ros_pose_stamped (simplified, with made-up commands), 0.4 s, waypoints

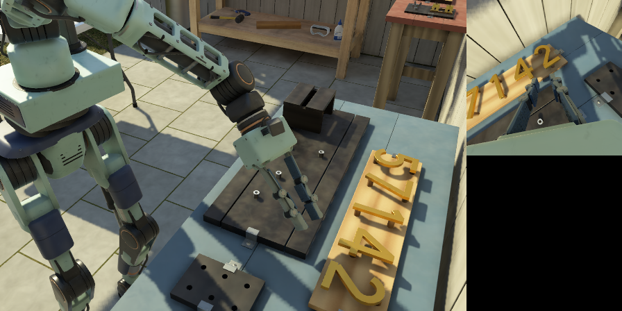R 695 95 85, 72 -11 -69, -17 -99 -2, 29. Base. Camera 940 -419 633, -51 62 -60, 78 63 0
pose: {position: {x: 0.6946, y: 0.0950, z: 0.0850}, orientation: {x: 0.914, y: -0.081, z: 0.396, w: 0.027}}
gripper: {position: 0.0289}
base: {forward: 0.0000, left: 0.0000, turn_left: 0.000}

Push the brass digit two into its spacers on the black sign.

pose: {position: {x: 0.8120, y: 0.0584, z: 0.0717}, orientation: {x: 0.897, y: -0.237, z: 0.361, w: 0.092}}
base: {forward: 0.0000, left: 0.0001, turn_left: 0.000}
